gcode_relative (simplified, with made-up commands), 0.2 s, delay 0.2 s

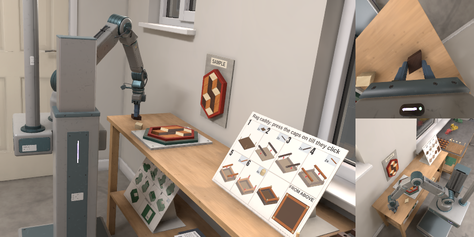R 374 -423 32, 1 0 -100, 87 -48 1, 38. Base. Camera -1525 225 585, 87 -42 -27, -41 -91 9

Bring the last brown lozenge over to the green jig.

G91 G1 X-0.6 Y0.0 Z23.1 A0.1 B0.0 C-1.5 S29.1
